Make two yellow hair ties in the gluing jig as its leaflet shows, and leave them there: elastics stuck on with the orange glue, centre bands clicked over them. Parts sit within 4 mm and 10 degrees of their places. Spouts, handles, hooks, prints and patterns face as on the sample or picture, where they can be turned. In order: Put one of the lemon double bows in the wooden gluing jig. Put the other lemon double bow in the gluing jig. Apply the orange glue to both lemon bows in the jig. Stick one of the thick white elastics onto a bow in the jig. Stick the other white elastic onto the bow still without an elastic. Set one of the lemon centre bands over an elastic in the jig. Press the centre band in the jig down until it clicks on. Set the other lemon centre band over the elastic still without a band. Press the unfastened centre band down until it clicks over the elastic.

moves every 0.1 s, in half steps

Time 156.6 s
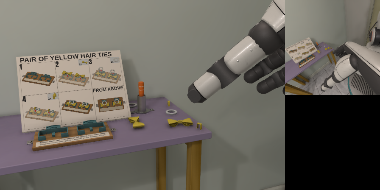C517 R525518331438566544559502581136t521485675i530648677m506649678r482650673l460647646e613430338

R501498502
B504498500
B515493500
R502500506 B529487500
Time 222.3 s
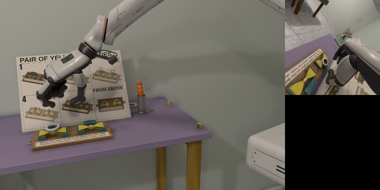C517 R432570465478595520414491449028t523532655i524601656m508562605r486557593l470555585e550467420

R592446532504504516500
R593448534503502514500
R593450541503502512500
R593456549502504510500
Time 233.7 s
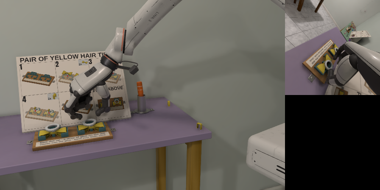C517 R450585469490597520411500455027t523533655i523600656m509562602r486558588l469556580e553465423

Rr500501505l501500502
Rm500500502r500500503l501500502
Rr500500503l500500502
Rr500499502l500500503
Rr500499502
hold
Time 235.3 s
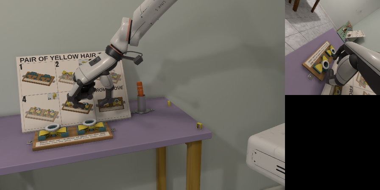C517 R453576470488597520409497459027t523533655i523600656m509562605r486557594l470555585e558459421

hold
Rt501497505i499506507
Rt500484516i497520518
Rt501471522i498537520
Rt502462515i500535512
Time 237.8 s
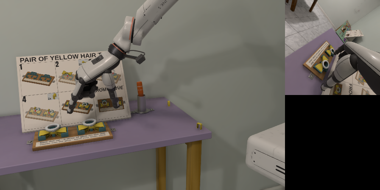C517 R456573470486597520407494463094t521487676i522643677m509562605r486557594l470555585e560457420

R581452503496528517500t500515501i500483501
R589470502494532517500t500511500i500487500
R591480503494532517500i500489500
R591480503494532517500i500487500
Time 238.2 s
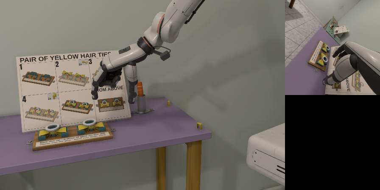C517 R474566471477595520403480486070t521502678i522625678m509562605r486557594l470555585e575444413

R591482503494532517500t500501498i500487500
R591484503493532516500t500508500i500488500
R591488501490532513500t500512500i500488500
R592492500485532512500t500511500i500488500
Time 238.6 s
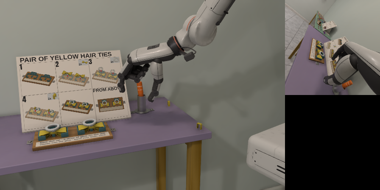C517 R493563471470593520406467511054t521510677i522608678m509562605r486557594l470555585e587437406

R591498501482532509500t500510500i500490500
R588504500479532506500t500511500i500495500
R584510499475530503500t500511500i500497500
R582514500473528502500t500511500
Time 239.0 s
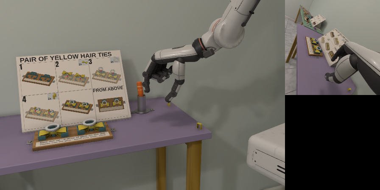C517 R512564471468594512414466538037t521523677i522601678m509562605r486557594l470555585e596434401

R578518501470526501500t500511500
R575522500470524499500t500502499i500495499m500500499r500500499l500500499
R571524500469522497500t500501500i500499500m500500501l500501500
R571526500469522497500t500501500m500500501
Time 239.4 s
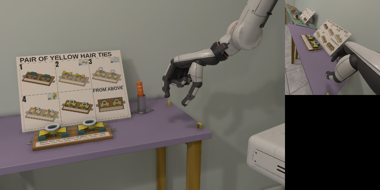C517 R528569470468595496423476559030t521529677i522599678m509562605r486557593l470556584e600433401

R571528500469522497500t500506500i500498500m500500499r500500499l500500499
R571528500469522497500t500502500i499501500m499500500r500500501l500499500
R569528501469520497500t500502500i500499500r499500500
R566532500469520497500i500502500m500500501r500500501l501500501
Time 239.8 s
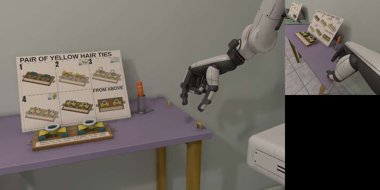C517 R543575469467592480433492574027t521532677i522599678m508561605r486557594l469555584e603434404

R549548498478516498500
R524560495487510499500i499501500
R507544495
R502514499
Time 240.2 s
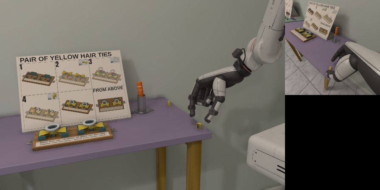C517 R547584468465590473438499579027t521533677i521600678m509561605r486557594l470555585e603438414

R502500499501500497500
hold
hold
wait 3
R500500500
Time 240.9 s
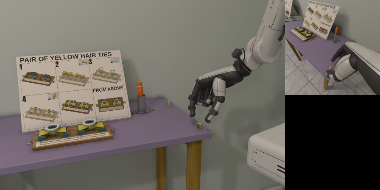C517 R548584468466590474438500579027t521533677i521600678m509561605r486557594l470555585e603437414

hold
hold
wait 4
R499516498t500505500i500495500
R499530498
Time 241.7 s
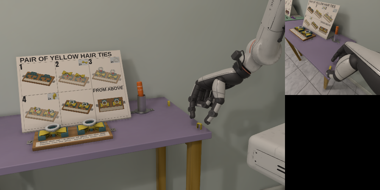C517 R547587468466590473438500579023t522535677i521598678m509561605r486557594l470555585e602438416

R500532500t500505500i500495500
R502524499t500504500i500495500
R502514499t500504500i500495500
Rt500504500i500495500
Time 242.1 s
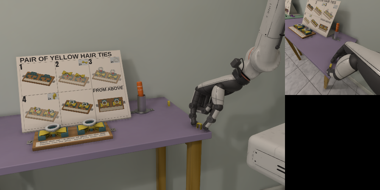C517 R547592468466590473438500579016t522540677i522593678m509561605r486557594l470555585e601441422

Rt500504500i500494500
Rt499504500i500494500
Rt499504500i500494500
Rt500504500i501494500
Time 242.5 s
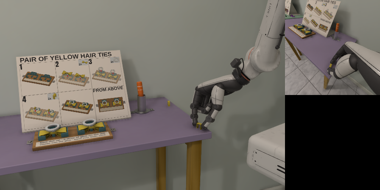C517 R547592468466590473438500579008t521545677i522586678m509561605r486557594l470555585e601441421

Rt500505500i501494500
Rt500505500i501494500
Rt500503499i500496499
Rt501509497i501490496m500500497r500501497l500501497
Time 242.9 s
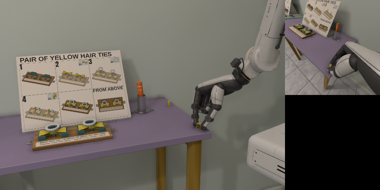C517 R547591468466590474438500579004t521547677i522582679m509561605r486557594l470555585e601441421

Rt501515495i502485494m500499495r500500496l501500496
Rt502517495i503485494r500500496l501500496
R499494498t502517495i503484495m500500495r499500496l501501496
R499470498m500500495r499500496l501501496
